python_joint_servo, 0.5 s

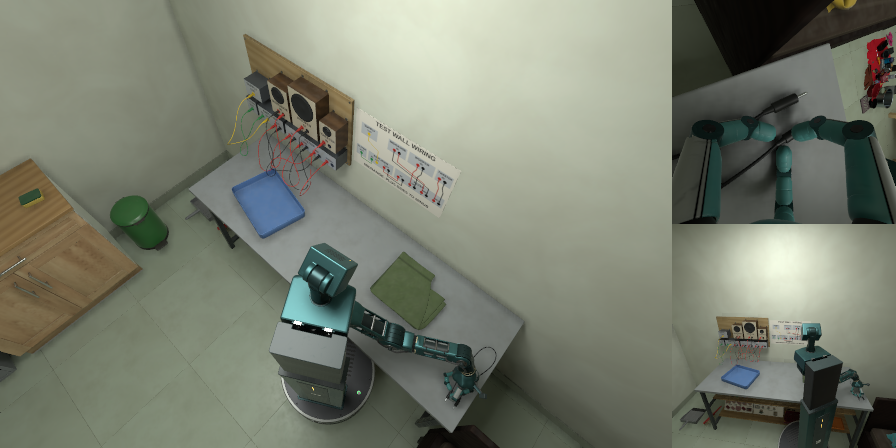R joints 93 44 57 -17 -70 158, -57 -552 7, -50 17 -85, -11 96 26, 21, tips 0 -19 136, 16 9 137, -17 10 136. Torso joints 555. Base. Camera -314 -129 1620, 50 12 -86, 22 -98 0
arm.servo_j([1.628, 0.764, 0.995, -0.302, -1.227, 2.756])
arm.gripper.move(0.021)
arm.move_thumb(0.000, -0.019, 0.136)
arm.move_index(0.016, 0.009, 0.137)
arm.move_middle(-0.017, 0.010, 0.136)
torso.move(0.555)
base.move(0.000, 0.000, 0.000)

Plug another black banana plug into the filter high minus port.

arm.servo_j([1.627, 0.771, 0.966, -0.306, -1.212, 2.763])
arm.gripper.move(0.006)
arm.move_thumb(0.000, -0.011, 0.136)
arm.move_index(0.009, 0.005, 0.137)
arm.move_middle(-0.010, 0.006, 0.137)
